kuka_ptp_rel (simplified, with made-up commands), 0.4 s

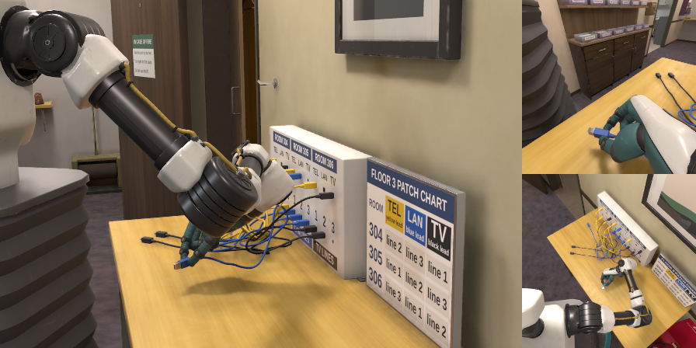R joints -6 46 104 96 -90 -33, 275 -268 62, -51 33 -80, 52 85 1, 1, tips 16 35 123, 17 58 124, 6 45 63, -10 43 56, -22 42 51. Torso joints 444. Base. Camera -1001 -778 496, 94 27 -19, 27 -96 -2

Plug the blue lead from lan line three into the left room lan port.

PTP_REL {A1 2.88, A2 -2.72, A3 2.28, A4 -9.39, A5 3.99, A6 -6.84}
GRIP(0.0)
